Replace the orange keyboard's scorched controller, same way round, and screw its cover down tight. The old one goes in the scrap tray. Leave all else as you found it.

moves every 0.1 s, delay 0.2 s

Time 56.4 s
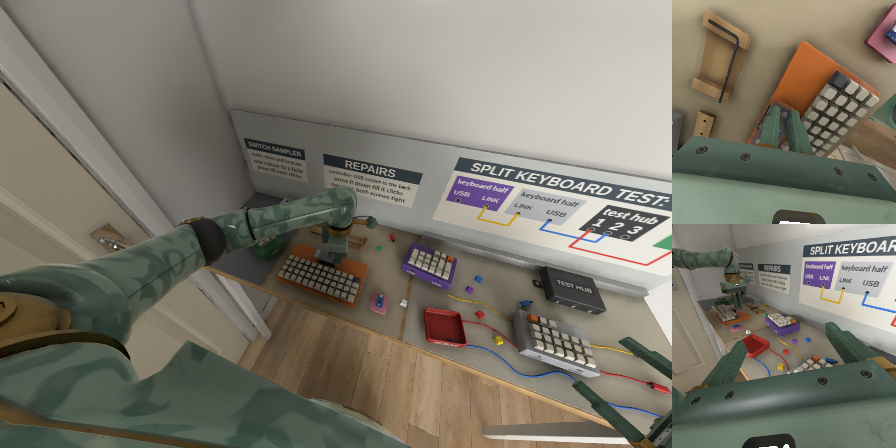C547 R610607274451509586583476550110e601585165 L500639346500600501492501400013e434583315 E521547

L500500500500447500500
L500499500500446500500
L500499500500445500500
L500500500500445500500
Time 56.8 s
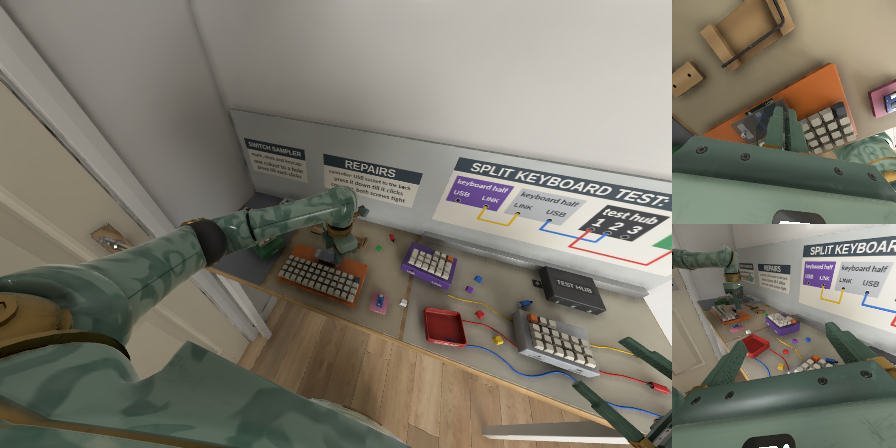C547 R610607274451509586583476550110e601585165 L500639346500600501555501416006e435583315 E521547

L500500500501446500500
L500500500501446500500
L500500500500446500500e500502499
L500500500500446500500
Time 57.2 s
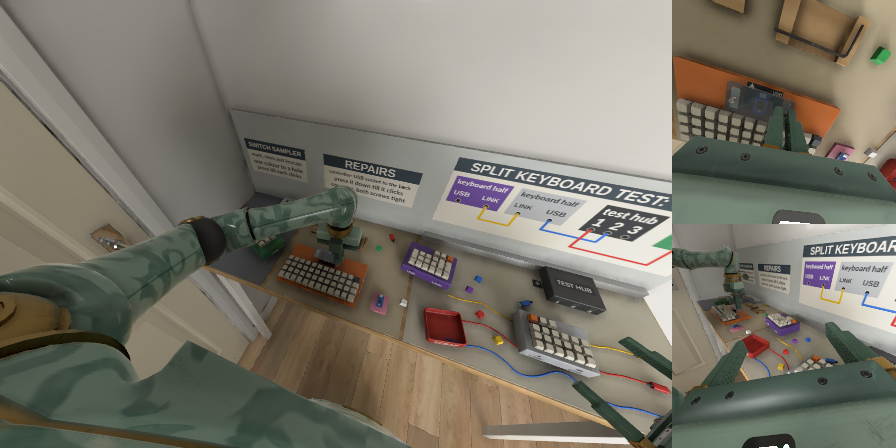C547 R610607274451509586583476550110e601585165 L500639346500600501599500484006e435583316 E521547

L500500500500446500500
L500500500500445500500
L500500500500445500500
L500500500501446500500
